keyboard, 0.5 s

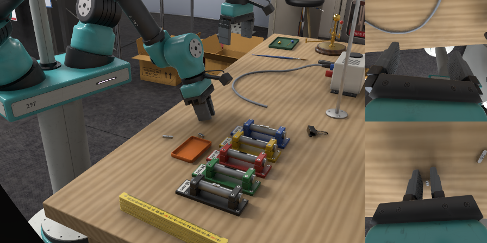R 60 499 988, 31 94 -14, -41 0 -91, 18. L 160 335 1188, 0 100 0, -72 0 -70, 94. Camera 517, -1 47 88, 100 1 0

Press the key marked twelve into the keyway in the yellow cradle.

R> d1 r4 x3
